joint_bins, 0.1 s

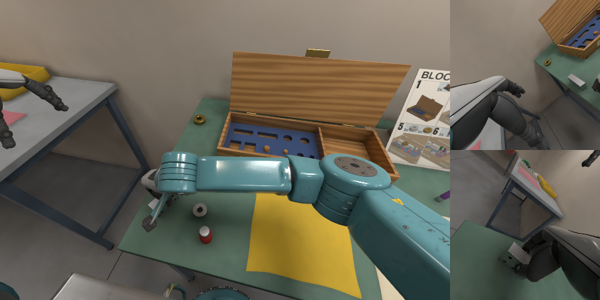R joints 77 -13 -92 89 -135 64 -137, 336 231 41, 0 0 -100, 43 90 0, 19, tips 15 30 124, 21 64 125, 4 65 125. L joints 11 64 47 127 79 -112 18, 344 451 267, 0 0 -100, -100 0 0, 96, tips 15 12 123, 21 -106 124, 4 -106 125. Torso joints 301. Base. Head 12 48. Camera 148 17 495, 66 14 -74, 21 -98 0

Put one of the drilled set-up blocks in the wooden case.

128 128 128 128 128 128 128 11 128 126 130 128 130 129 128 130 129 128 128 128 128 128 128 128 255 128 128 128 128 128 128 128 128 128 128 128 128 128 128 128
